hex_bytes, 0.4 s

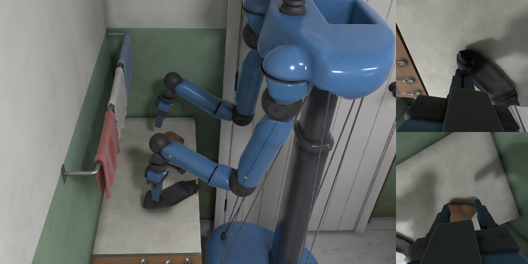R -146 1122 1516, -26 96 6, 22 0 97, 60. L -134 1165 1096, -8 97 -21, 32 22 92, 8. Base. Camera 2014, 1 62 79, 100 -2 0

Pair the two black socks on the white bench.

8008008008008008005C67DD8E17EFB038B89E9EDC800800800
